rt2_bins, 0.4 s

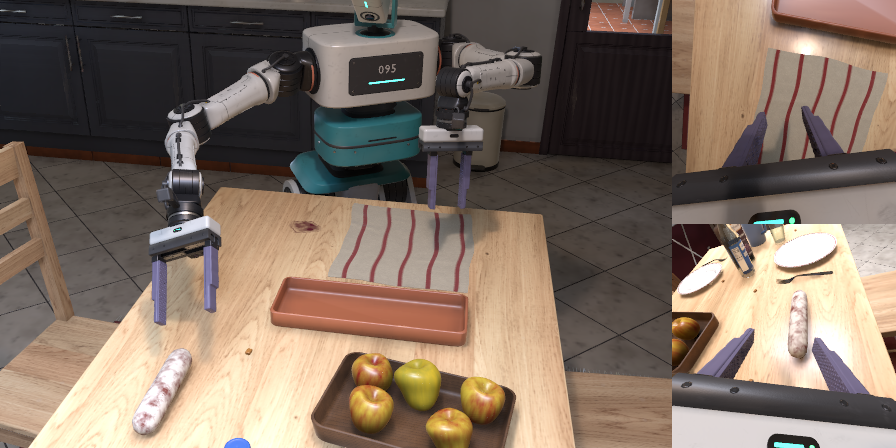R 690 -636 105, 80 -21 -57, -48 -79 -38, 93. L 538 -30 142, 17 -7 -98, -24 -97 3, 56. Base. Camera 1801 -792 867, -82 33 -47, 37 93 1

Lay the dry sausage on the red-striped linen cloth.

0 132 128 127 82 162 125 99 201 141 107 123 92 83 204 128 128 128
